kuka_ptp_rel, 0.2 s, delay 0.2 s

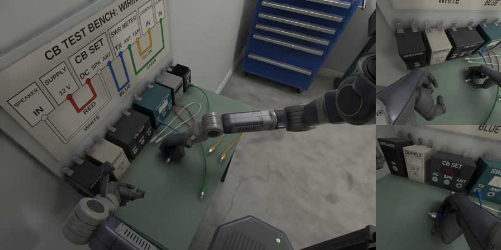R joints 56 31 -90 87 27 -43 46, 520 -82 856, 2 45 -89, 100 -5 0, 4, tips 18 32 106, 18 60 108, 7 43 74, -10 40 66, -22 39 60. L joints 13 33 -15 76 39 -93 24, 521 93 951, -42 -58 -70, -88 8 47, 11, tips 17 -28 106, 18 -66 108, 6 -43 74, -10 -40 66, -21 -39 60. Torso joints 669. Base. Camera 270 230 1602, 29 -53 -80, -88 -47 -1

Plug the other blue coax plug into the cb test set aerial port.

R: PTP_REL {A1 0.05, A2 0.27, A3 0.27, A4 0.87, A5 0.15, A6 -0.89, A7 0.14}
R: GRIP(0.0)
R: SET_thumb({thumb_x 2.0, thumb_y 16.0, thumb_z -8.7})
R: SET_index({index_x 4.1, index_y -16.1, index_z -9.7})
R: SET_middle({middle_x 0.0, middle_y 0.0, middle_z -2.2})
R: SET_ring({ring_x 0.1, ring_y -0.3, ring_z -2.5})
R: SET_little({little_x 0.7, little_y 1.0, little_z -3.0})
L: GRIP(11.7)
